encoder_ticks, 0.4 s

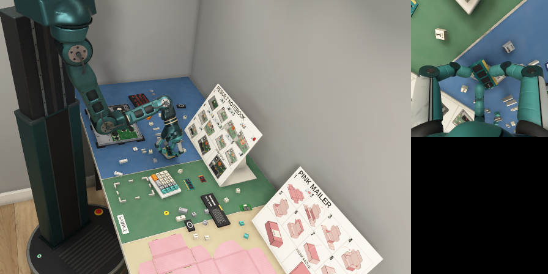R joints -66 10 94 -38 -91 -111, 295 315 39, 0 1 -100, -99 15 0, 35, tips 0 -25 136, 24 14 137, -22 12 136. Torso joints 755. Base. Camera 1051 -726 1139, -39 69 -61, 81 58 14
1297,2159,3123,1613,1015,789,35,0,-25,136,24,14,137,-22,12,136,755,0,0,2048

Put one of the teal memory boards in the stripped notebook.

1218,2085,3213,1583,908,887,20,0,-24,135,19,11,134,-19,11,134,755,0,0,2048
